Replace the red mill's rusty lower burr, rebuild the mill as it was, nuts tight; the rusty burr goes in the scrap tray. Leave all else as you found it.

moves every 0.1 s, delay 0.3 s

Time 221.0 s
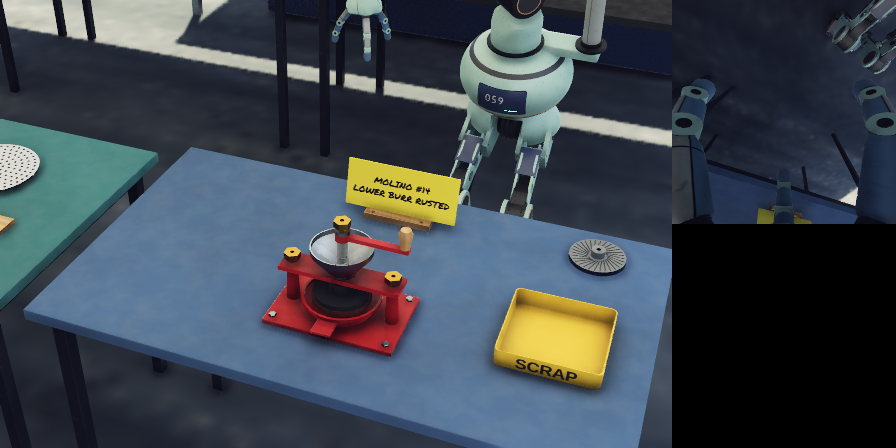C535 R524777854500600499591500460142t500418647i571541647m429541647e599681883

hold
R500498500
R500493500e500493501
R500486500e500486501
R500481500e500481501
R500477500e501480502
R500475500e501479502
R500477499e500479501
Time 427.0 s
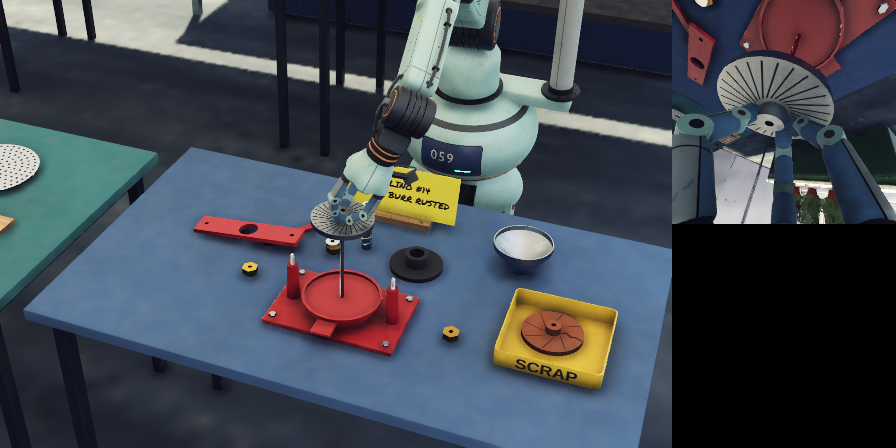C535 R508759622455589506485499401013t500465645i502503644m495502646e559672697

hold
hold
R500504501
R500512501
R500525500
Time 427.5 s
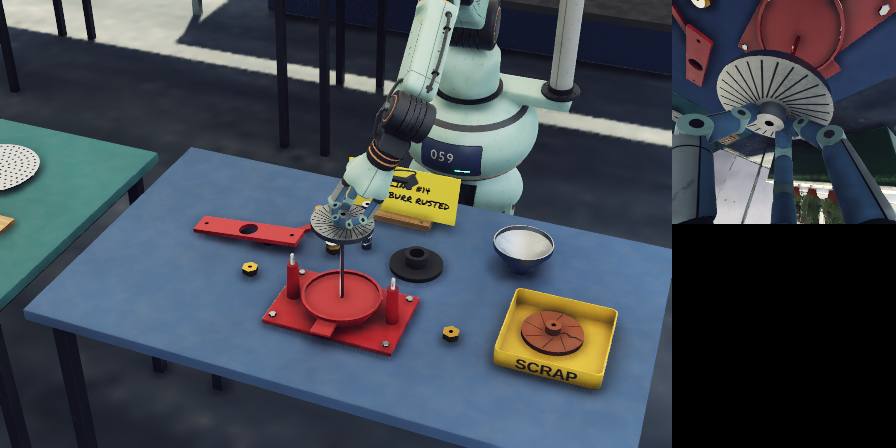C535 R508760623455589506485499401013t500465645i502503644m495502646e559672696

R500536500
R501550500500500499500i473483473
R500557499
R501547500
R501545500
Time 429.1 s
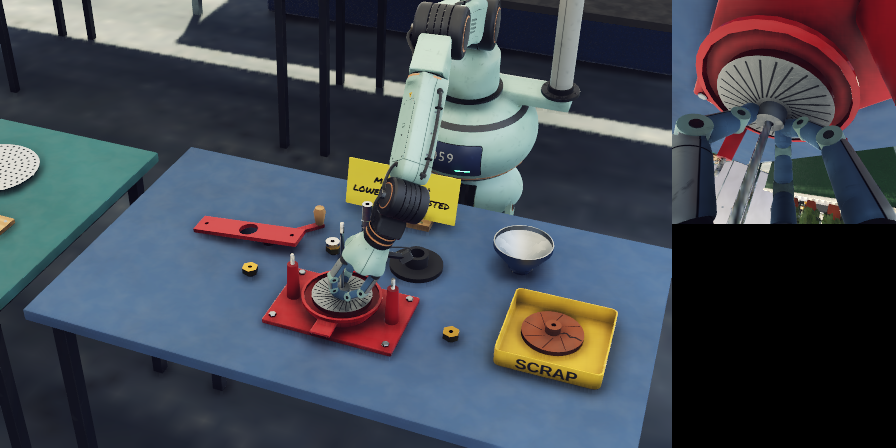C535 R508803622455589506485499401013t500465645i501503644m496501645e555695685

R500484501t500490500i516508501m485508500
R500478501t500477500i534518502m471518500
R500465500t500468501i541522503m461524501
R500455500t500466500i543523501m459525500
R500448500t500480500
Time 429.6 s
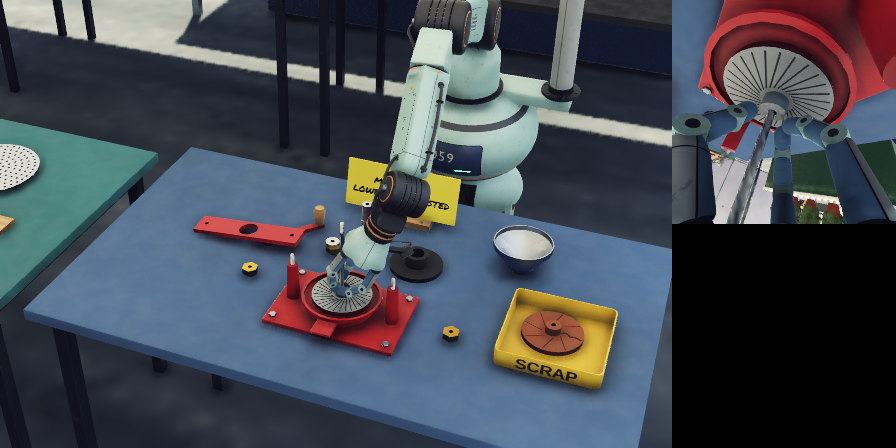C535 R508799622455589506485498401023t500460646i506506644m491504646e555692686

R500448500t500493499
R500447500t500504500m494504499
R500449500500500500500t500508500
R500452500t500510500
R501459501
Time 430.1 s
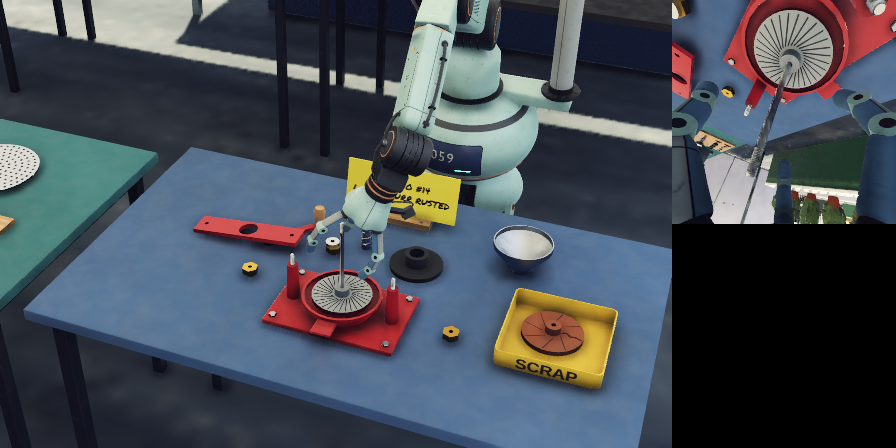C535 R508775622455589505485498401122t500422647i555532647m444532647e557678693

R509477507500500500500
R518494516499500500500
R527509524498500501500
R532520528498499501500
R533527530497499500500
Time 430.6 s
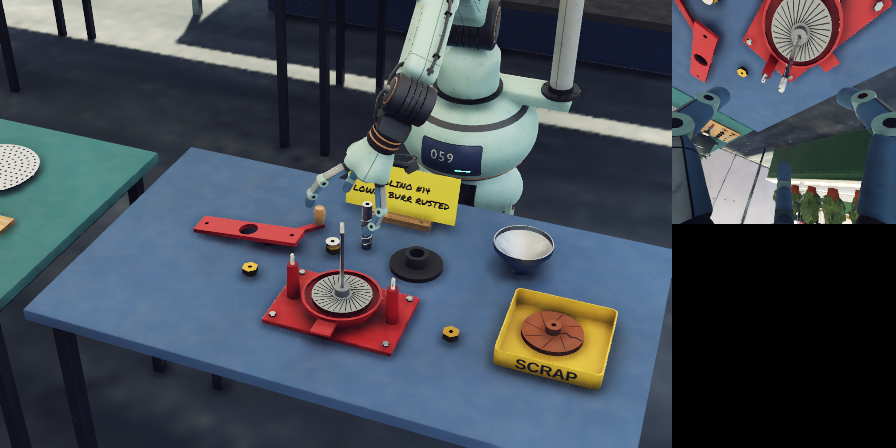C535 R509753624455589505485498401117t500433647i557533646m442533646e560668699

R534530530497499500500
R533531530497499500500
R532532529496499500500
R531532528496499500500
R530533528497499500500
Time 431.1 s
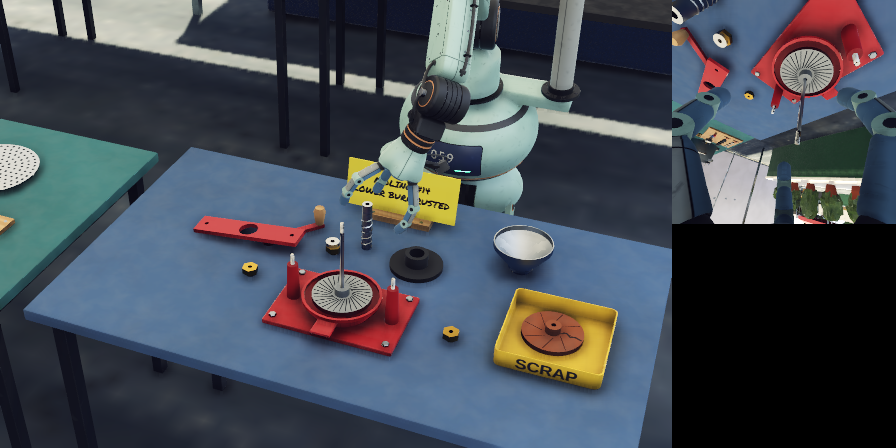C535 R526763639454589499487492401117t500433647i557533646m442533646e568657708

R529534526498499500500
R526533523498499500500
R519527517
R510517510499500500500
R504509505
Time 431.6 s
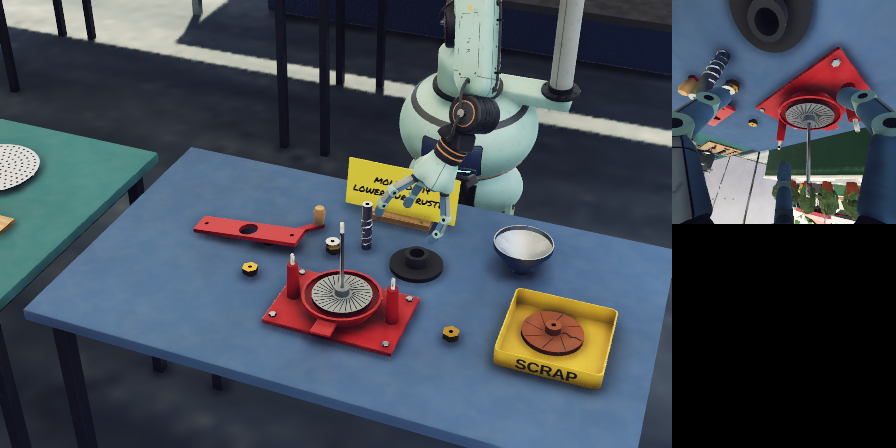C535 R542781654453588493489486402117t500433647i557533646m442533646e574656708

hold
R500500500
hold
R500501500
R500507500
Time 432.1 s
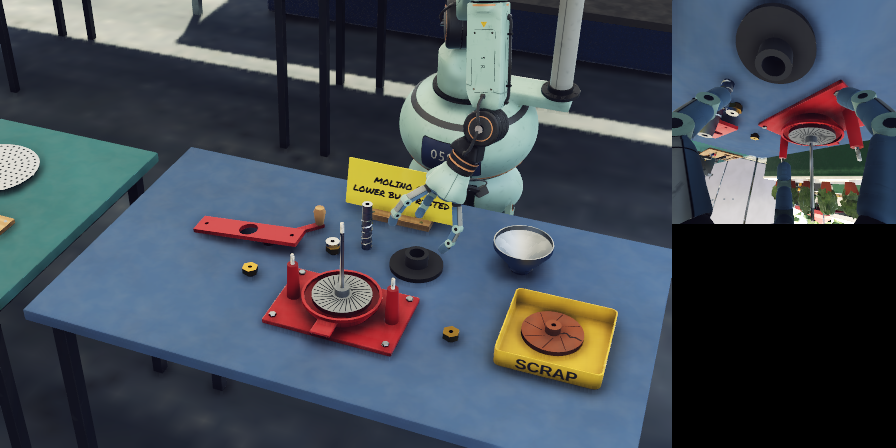C535 R548790659453588491490484402117t500433647i557533646m442533646e577658705

R500514500
R500523500
R500529500
R500530500
R500525500
R500520500
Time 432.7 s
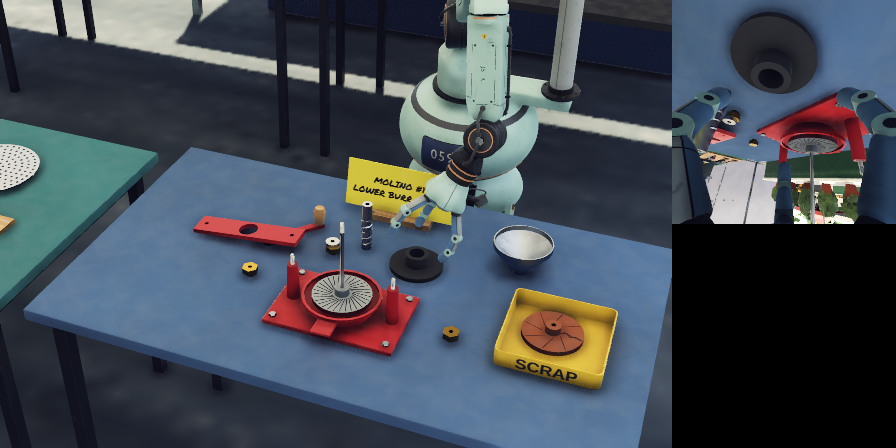C535 R548797659453588491489484402117t500433647i557533646m442533646e576662701

R500513500
R500506500
R500501500
hold
hold
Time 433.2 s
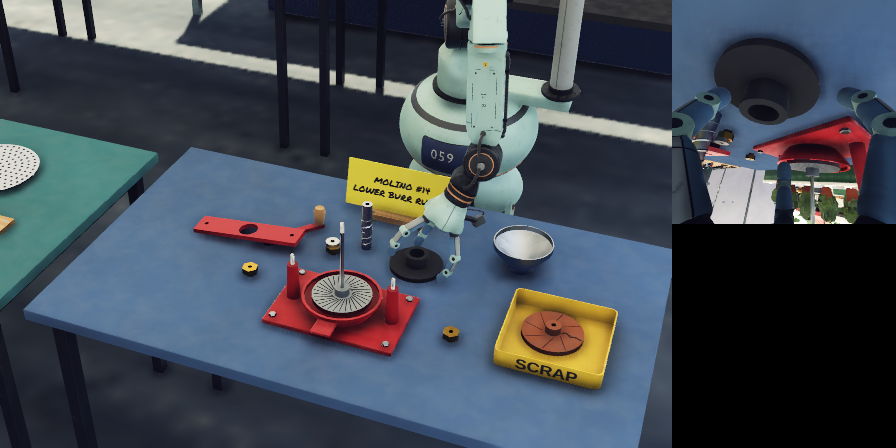C535 R548808659453588491489484402117t500433647i557533646m442533646e576672693

R500500500501500499500t500510500i489494500m511494500
R500500499502501499500
R500500499503501500500t500509500i489494500m511494500
R500501500503501500500t500506500i490494500m511494500
R500502500502501499500i489494500m511494500
R500502499502501499500t500502500i490494500m510494500
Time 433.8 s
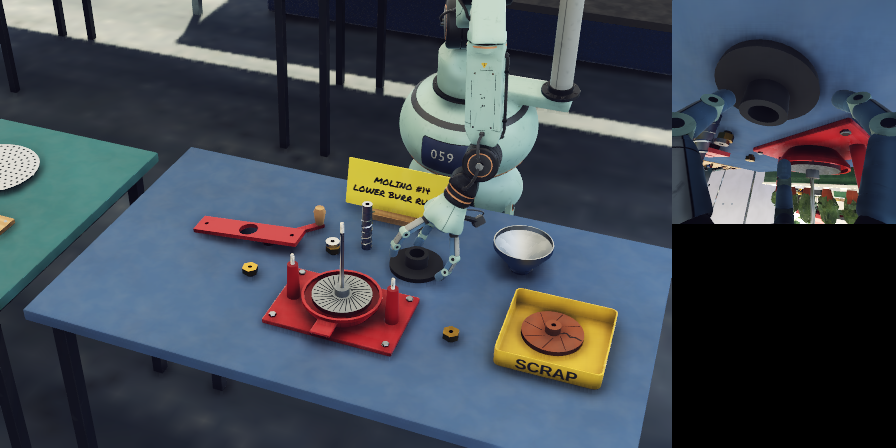C535 R548808659453588493489486402102t500440647i550529647m449530646e576672693

R500502499503500500500t500493500i490494500m510494500
R500502499503500500500i490494500m510494500
R499502499503501499500i490494500m510494500
R499502500i490494500m510494500
R500503500502500500500i490494500m510494500
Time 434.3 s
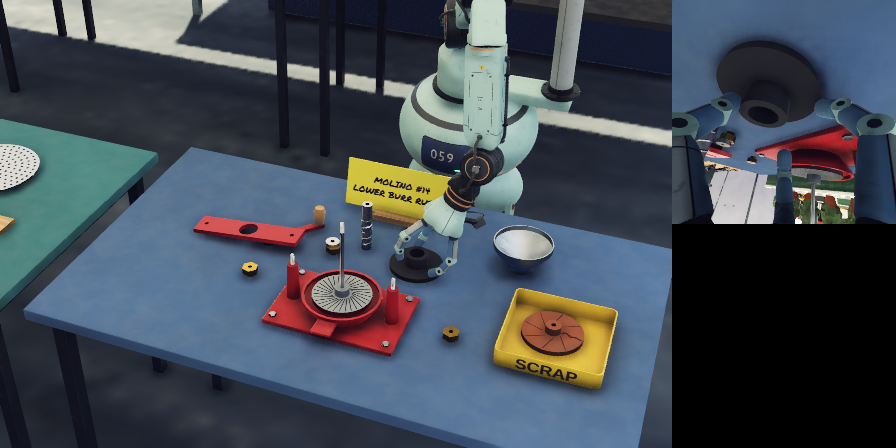C535 R548809659454589498487491401078t500443647i536521647m463522646e576673692

R500503500503500500500i490494500m510494500
R500503499503501500500i490494500m510494500
R500504499503501499500i490494500m510494500
R500505500504501499500t500515500i491495496m508495496
R499505500504501500500t500509500i496498500m504498500
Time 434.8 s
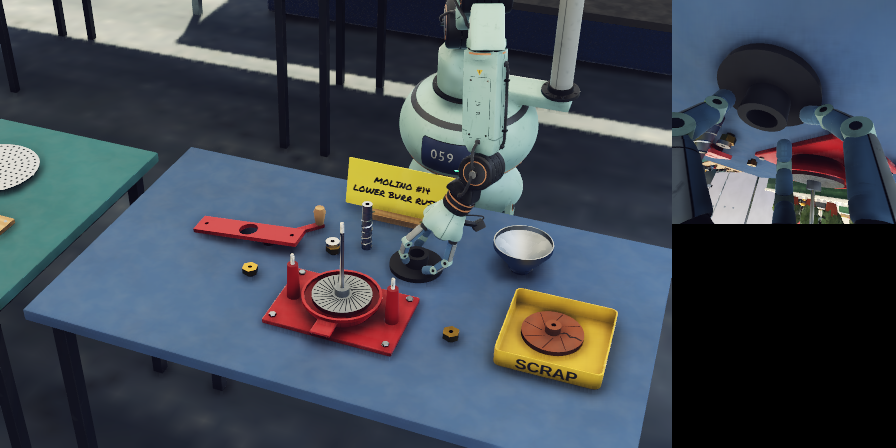C535 R548811659454589502487496401060t500438647i522513647m478513647e575675691

R500504500503501500500t500515499i498499500m502499500
R500502499502500499500t500507500i494497498m506497498
Rt500520497i480488486m520488486
Rt500531493i470482473m530482473
Rt500534491i472481473m529482473
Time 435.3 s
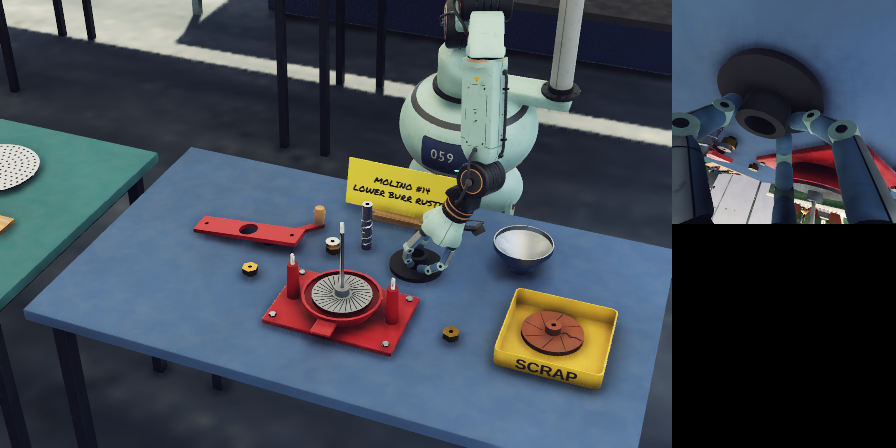C535 R548813659455589509485502401040t500446647i512507646m487508646e575678689

R501499500t500536490i474479476m529481474
R501496500t500536490i480478480m526481477
R500491500
R500482500i480477479m525480475
R500475500
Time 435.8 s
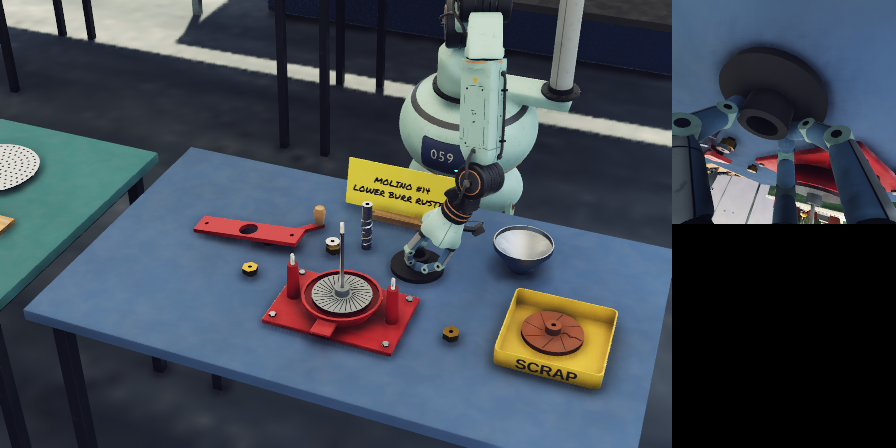C535 R548813658456589510485503401028t500450646i502507641m495506642e575679689

R501472500
R501477500501501500500i481476479m525479475
R501487500
hold
Rt500535490i482475479m524479475
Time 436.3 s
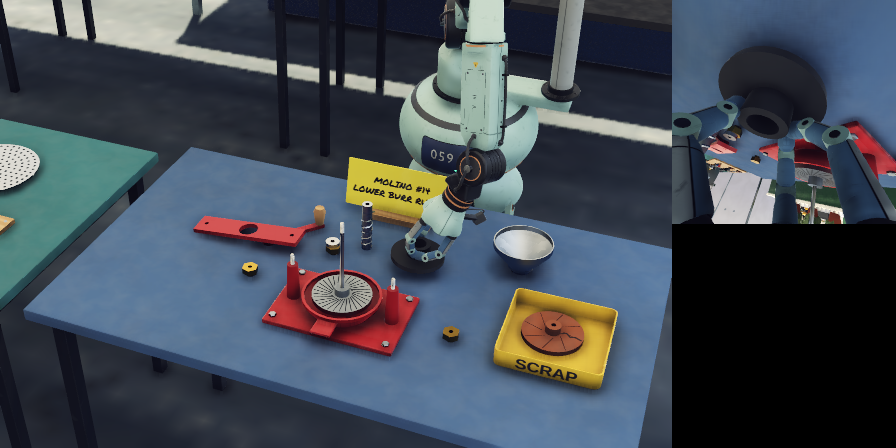C535 R548804658456589509485503401027t500450646i502507642m495506643e575672693

hold
R500497500
R500490500i483475480m523480476
R500480500
R497466498i484475481m522480477
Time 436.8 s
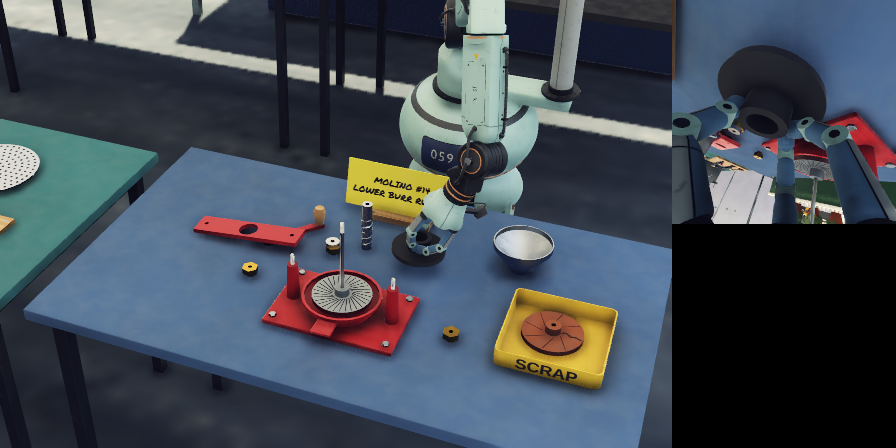C535 R548802658456589510484503401027t500449646i502506642m496505644e575670695

R494455494
R489449489500500500500
R485450486i485474481
R480453482500500499500
R477456478i486474482m521480478
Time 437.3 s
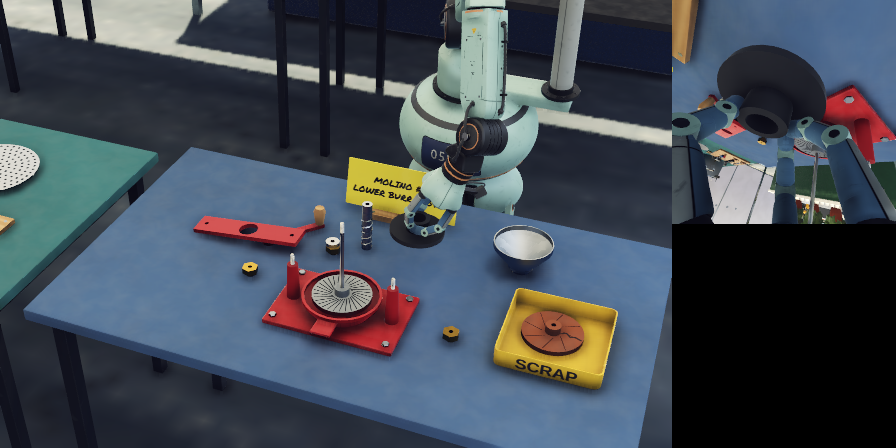C535 R546786656456589509484503401027t500449646i502506642m496505644e575662701

R473459475
R470462473500500500500i487474482m520480478
R468468471
R466472469500500500500i488473483m520480479
R465477467
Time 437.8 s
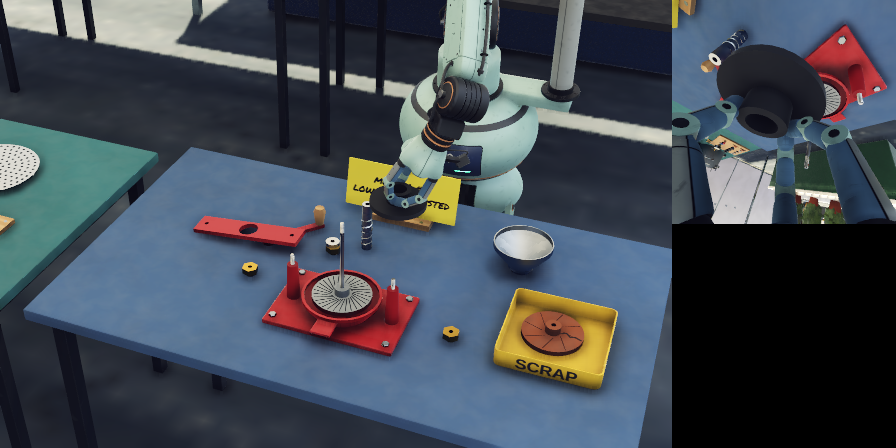C535 R533763645457590509484502401027t500449646i502506642m496505644e571655709

R465482467500500500500
R466491469i489473484m519480480
R469501472499500500500
R481516483
R493529493
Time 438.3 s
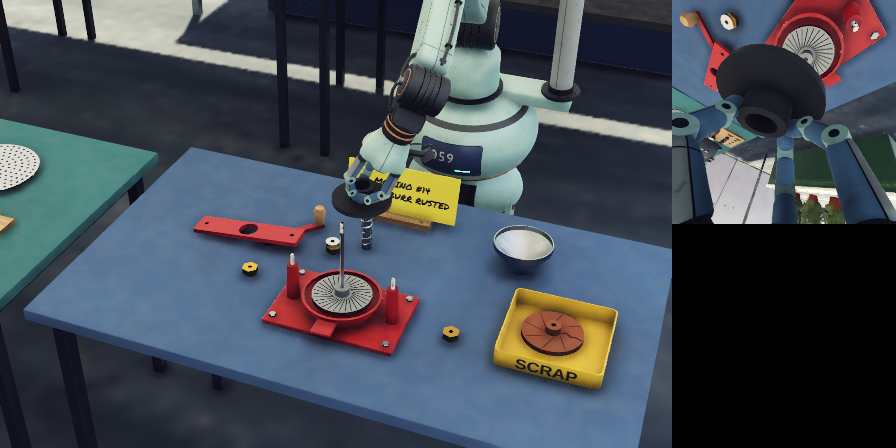C535 R514751627458590509484502401026t500448646i503505642m496504644e563664702

R500539499i490473484m518479479
R501545501
R501547501
R501545500
R501543501i490474485m517479480
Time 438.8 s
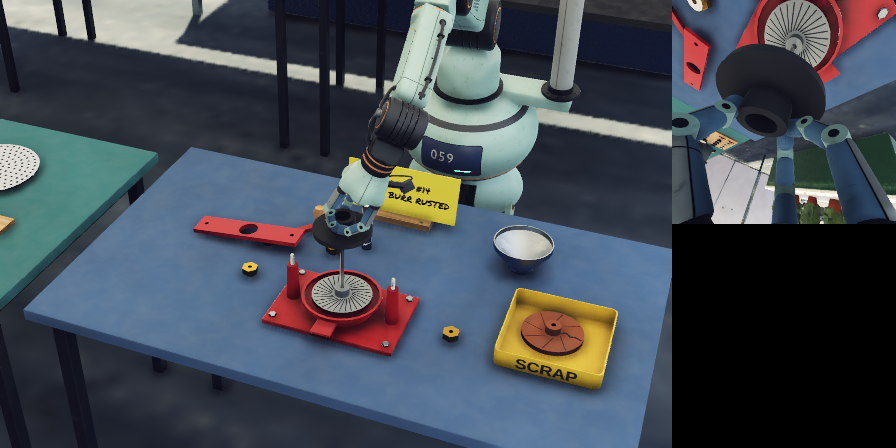C535 R507766621458591508484501401026t500448646i503505643m496504644e557676694

R502538501
R501527501
R501515500
R501506501
Ri491475486m516478480
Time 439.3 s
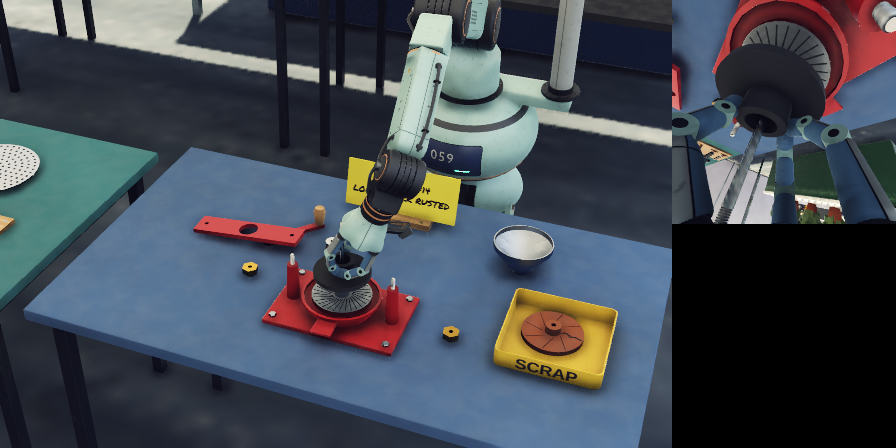C535 R507790621458590508484501401026t500448646i503505643m496504644e555688688

hold
hold
hold
hold
R501496501m516477480
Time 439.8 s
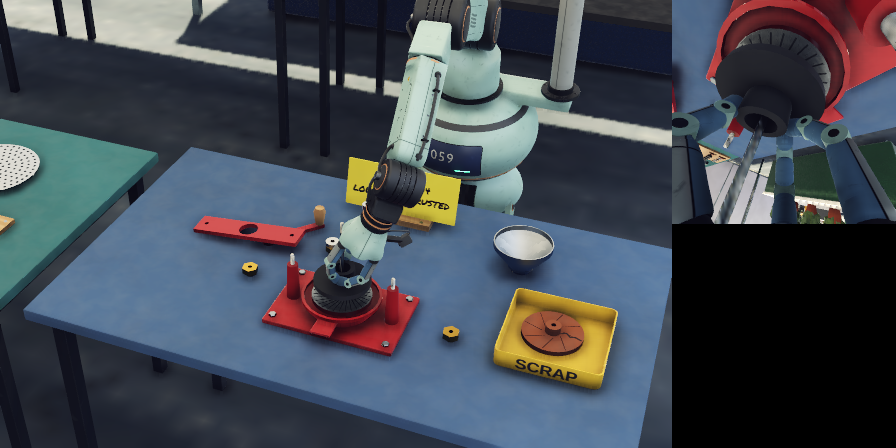C535 R507793621458590508484501401026t500448646i503505643m496503644e555691687

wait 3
R501500499t500537490i492476487m515477480
R500502498500500501500
R500504499
R501504500500500501500
R501504501
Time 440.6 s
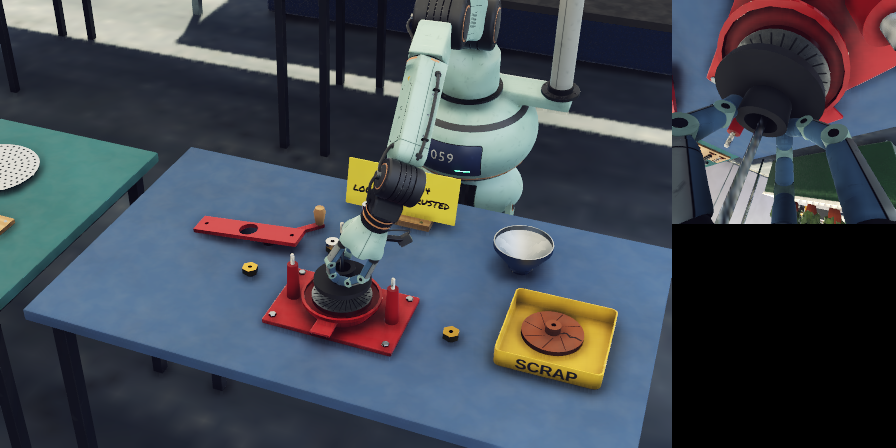C535 R507793621458590508484501401026t500448646i503505643m495503644e555691687

R501503501
R500503501
R500503500
R501504500
R501503501
